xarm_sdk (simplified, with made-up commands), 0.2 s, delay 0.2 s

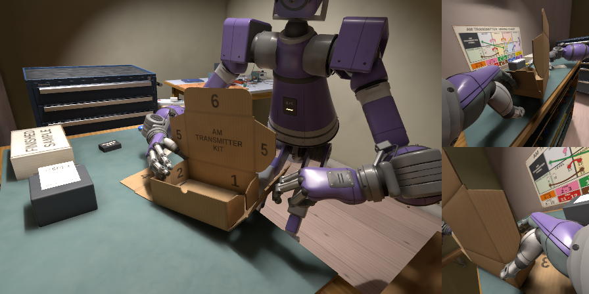R 478 -111 85, -7 92 -40, 94 19 27, 96, tips 15 -11 123, 21 106 124, 4 106 125, -13 105 122. L 464 197 109, -14 -54 -83, -64 69 -34, 44, tips 15 -19 124, 24 -80 126, 6 -75 126, -10 -40 66. Base. Camera 917 334 419, -74 -53 -41, -60 80 5
right.set_servo_cartesian([478.4, -111.3, 84.6, 145.9, -61.4, 131.9])
right.set_gripper_position(850)
right.move_thumb(15.4, -10.8, 122.7)
right.move_index(21.2, 105.6, 124.2)
right.move_middle(4.3, 106.4, 125.5)
right.move_ring(-12.8, 105.5, 121.9)
left.set_servo_cartesian([464.0, 197.4, 109.0, -157.4, -26.2, -147.3])
left.set_gripper_position(388)
left.move_thumb(14.8, -18.9, 124.5)
left.move_index(24.1, -80.1, 126.1)
left.move_middle(6.2, -75.3, 125.7)
left.move_ring(-10.4, -40.2, 65.9)
base.move(0.0, 0.0, 0.0)

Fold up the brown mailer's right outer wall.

right.set_servo_cartesian([477.1, -109.1, 74.0, 151.9, -63.2, 126.9])
right.move_thumb(15.3, -7.6, 123.4)
right.move_index(21.1, 105.7, 124.6)
right.move_middle(4.2, 106.3, 125.5)
right.move_ring(-20.9, 92.2, 125.2)
left.set_servo_cartesian([472.7, 158.0, 121.2, -143.5, -8.2, -168.3])
left.set_gripper_position(392)
left.move_thumb(14.9, -18.6, 124.5)
left.move_index(24.5, -78.7, 126.0)
left.move_middle(6.3, -75.5, 125.8)
left.move_ring(-10.4, -40.2, 66.0)
base.move(-0.1, 0.1, 0.0)
